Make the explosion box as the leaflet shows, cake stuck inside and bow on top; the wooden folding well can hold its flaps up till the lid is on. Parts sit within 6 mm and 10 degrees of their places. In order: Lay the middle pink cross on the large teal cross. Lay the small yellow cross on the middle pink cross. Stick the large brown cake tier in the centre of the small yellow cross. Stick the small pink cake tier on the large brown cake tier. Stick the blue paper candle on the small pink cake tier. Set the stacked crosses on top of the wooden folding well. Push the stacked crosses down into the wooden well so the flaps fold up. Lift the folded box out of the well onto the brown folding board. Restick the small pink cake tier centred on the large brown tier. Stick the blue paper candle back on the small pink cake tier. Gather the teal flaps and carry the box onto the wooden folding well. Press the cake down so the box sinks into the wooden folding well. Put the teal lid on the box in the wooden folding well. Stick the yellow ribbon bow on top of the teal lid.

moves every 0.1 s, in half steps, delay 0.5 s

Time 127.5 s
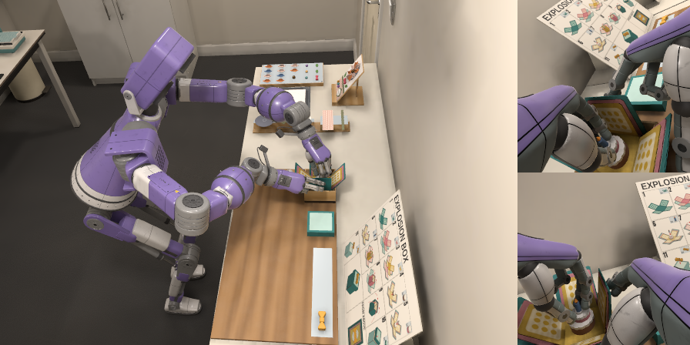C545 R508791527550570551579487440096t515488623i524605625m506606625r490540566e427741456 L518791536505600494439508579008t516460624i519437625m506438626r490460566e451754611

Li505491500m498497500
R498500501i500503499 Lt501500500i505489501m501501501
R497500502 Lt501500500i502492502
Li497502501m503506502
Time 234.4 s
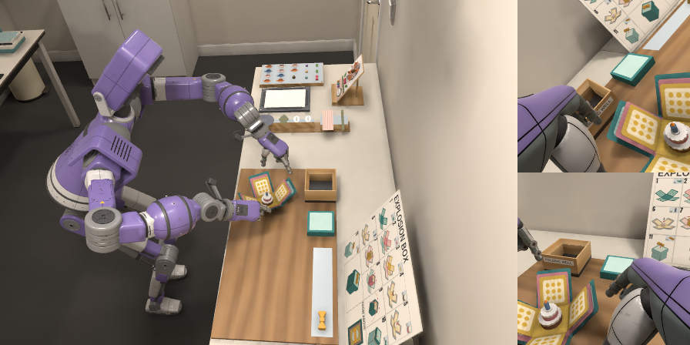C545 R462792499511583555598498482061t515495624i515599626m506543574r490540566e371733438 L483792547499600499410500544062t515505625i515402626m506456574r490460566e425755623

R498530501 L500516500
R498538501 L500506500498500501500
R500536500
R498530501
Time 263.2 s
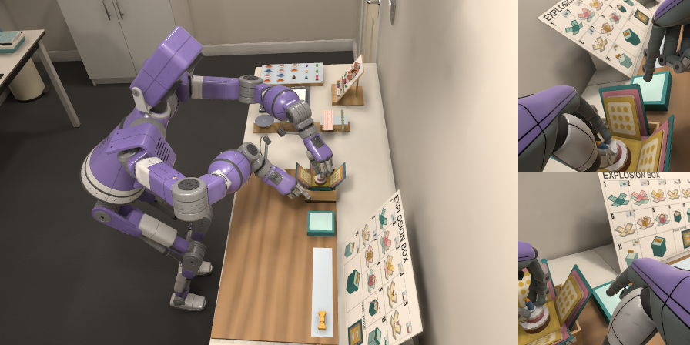C545 R499789517541585534564500423063t515493624i515600625m506543575r490540566e428729458 L519791536505600494439507579012t514461624i521434626m504436625r490460566e461758618

Lt501504500m501501500
Lm501504498
Lt498503499m501505496
Lt499500500m500502499
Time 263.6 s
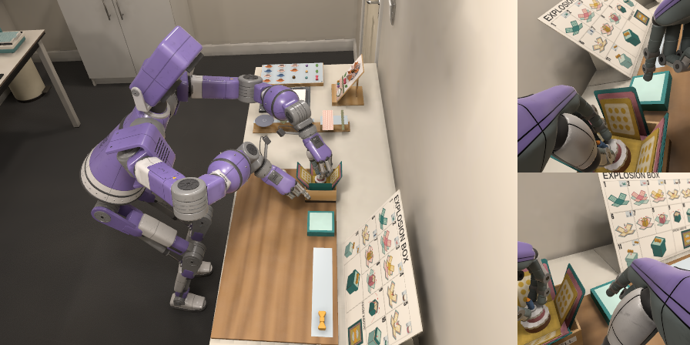C545 R499789517541585534564500423063t515493624i515600625m506543575r490540566e428729458 L519791536505600494439508579011t515460624i521434626m504435625r490460566e461757618

L502500499m500499500
L502504499
L500508500t500499500
L500514500
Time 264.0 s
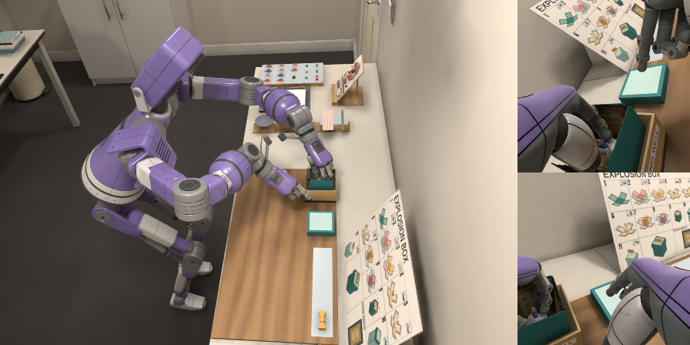C545 R500789517541585534564500423063t515493624i515600625m506543575r490540566e428729458 L519796536504600495439506579013t516463625i521434626m504436625r490460566e461759618

L500516500t500499500
L500516500t500498500
L500512500t500498499i500501499
Lm499499501
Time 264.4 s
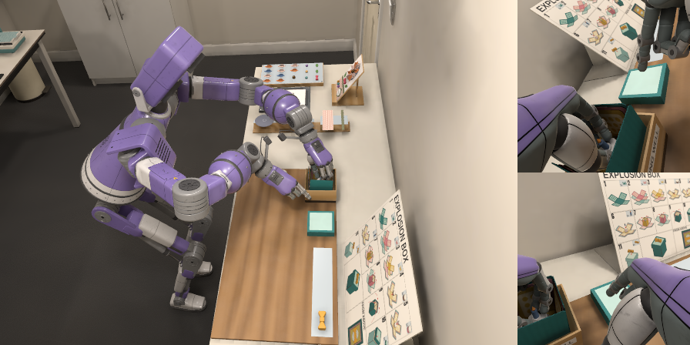C545 R500789517541585534564500423063t515493624i515600625m506543575r490540566e428729458 L519797536504600495439507579013t515463625i521434626m505436625r490460566e461759618

Lt500497498
L500496500t501496498m498498502
L501486502t501495498
L503470501t500499500i500499501m499497502
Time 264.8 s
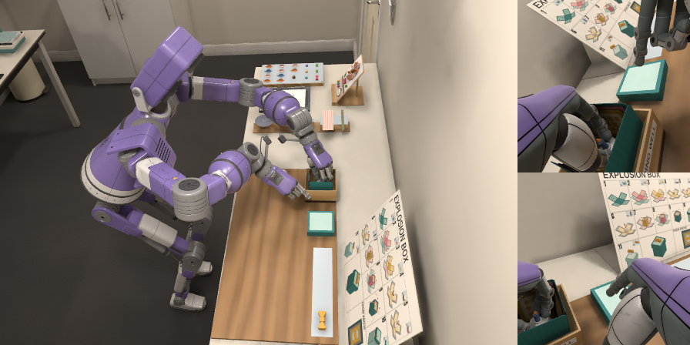C545 R500789517541585534564500423063t515493624i515600625m506543575r490540566e428729458 L519799536504600495439507579012t515462625i521434626m505436625r490460566e460761618

L502454499t500502502
L499446498t499504502m501501499
L499446498
L500458500
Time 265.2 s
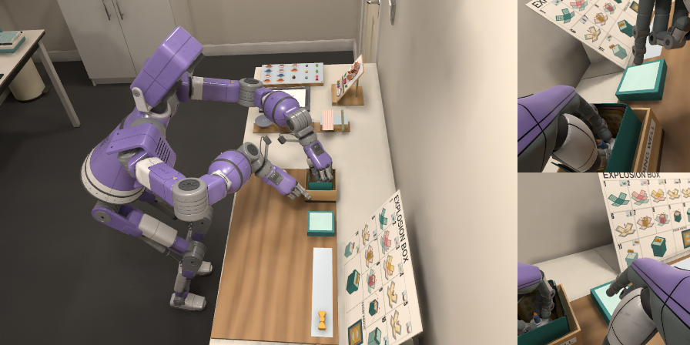C545 R500789517541585534564500423063t515493624i515600625m506543575r490540566e428729458 L519799536504600495439506579010t515459623i521435625m503435626r490460566e460760618

L500472500t500501500
L500488500
L500496500
hold
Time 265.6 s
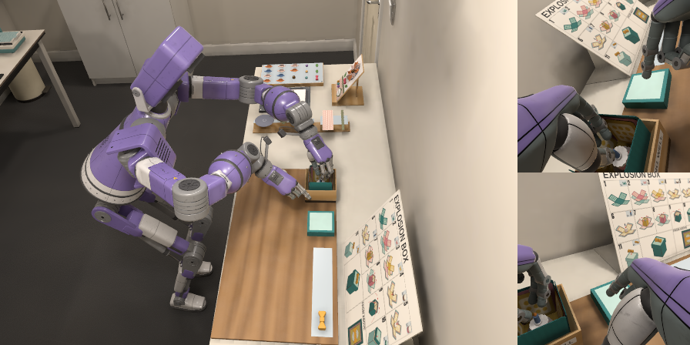C545 R500789517541585534564500423063t515493624i515600625m506543575r490540566e428729458 L519789536504600495439507579012t515461624i521434626m503434626r490460566e461755618

hold
R502502492498498501500t500506500i500493500 L501498497500496500500t500511500i503500499m503498499
R503502482497496502500t500512500i500488500 L500496496500492500500t500517500i503494499m503493499
R506504464495490503500t500512500i500488500 L498498489501482502500t500521500i502488500m502487500e501488495
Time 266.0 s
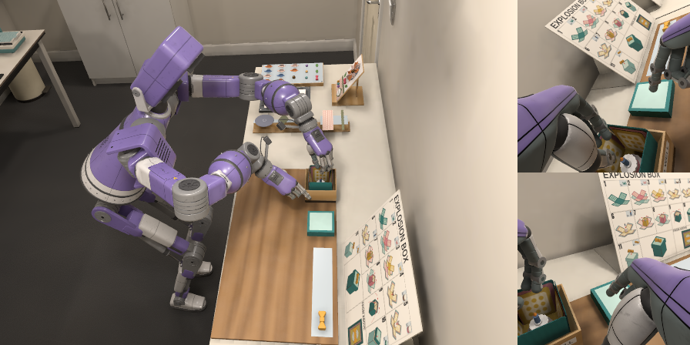C545 R500789517541585534564500423063t515493624i515600625m506543575r490540566e428729458 L519784536504600495439506579013t515462624i521434626m504435626r490460566e462754618

R508504448491486505500t500511500i500488500 L499500487501474502500t500520500i500484500m501484500
R513506429487480506500t500512500i500487500 L500502484501468502500t500519500i500482500m500482500
R517508415484476508500t500512500i500488500 L499504482501466502500t500519500i500482500m500482500
R519510407483474510500t500511500i500490500 L499502482502466503500t500519500i500486501m500482500
R518510405483472510500t500509500i500495500 L500502481504466502500t500518498i500486500m500482500
